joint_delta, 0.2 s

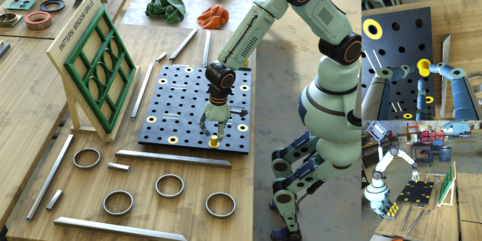R joints -36 31 100 -7 41 -12, 401 301 84, 1 2 -100, 61 79 2, 36, tips 0 -26 146, 22 13 146, -22 13 146. Torso joints 271. Base. Camera 378 1374 1098, 10 -74 -67, -99 -13 -1

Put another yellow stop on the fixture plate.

R533445561506492463502t500500500i500500500m500500500 B500500500
